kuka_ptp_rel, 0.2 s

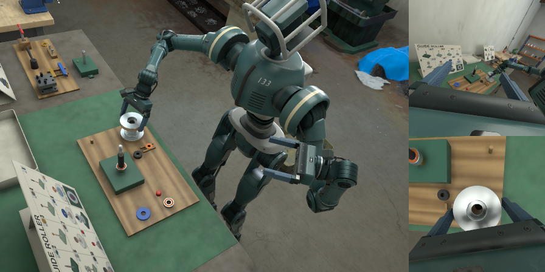R joints 37 65 -49 119 -125 74 36, 449 -283 97, 38 8 -92, 20 -98 0, 108. L joints 5 39 54 132 -65 83 -15, 327 307 423, 62 -78 -7, -78 -62 6, 110. Torso joints 480. Base. Camera 918 606 1095, -50 -48 -72, -79 59 15

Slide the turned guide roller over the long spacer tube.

R: GRIP(67.9)
